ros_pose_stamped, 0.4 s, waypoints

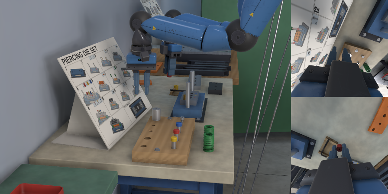R 341 -411 86, 6 1 -100, 35 -94 1, 19. L 497 -16 120, 0 0 -100, -99 16 0, 22. Base. Camera 630 1392 513, -10 -95 -28, -99 10 -1
right_pose: {position: {x: 0.3409, y: -0.4115, z: 0.0862}, orientation: {x: 0.984, y: 0.177, z: 0.032, w: 0.000}}
right_gripper: {position: 0.0190}
left_pose: {position: {x: 0.4968, y: -0.0160, z: 0.1204}, orientation: {x: 0.647, y: -0.762, z: 0.001, w: 0.002}}
left_gripper: {position: 0.0219}
base: {forward: 0.0000, left: 0.0000, turn_left: 0.000}

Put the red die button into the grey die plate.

right_pose: {position: {x: 0.3326, y: -0.2719, z: 0.1090}, orientation: {x: 0.911, y: 0.404, z: 0.076, w: -0.029}}
right_gripper: {position: 0.0000}
left_pose: {position: {x: 0.4968, y: -0.0162, z: 0.1204}, orientation: {x: 0.647, y: -0.762, z: 0.001, w: 0.001}}
base: {forward: -0.0001, left: 0.0001, turn_left: 0.000}
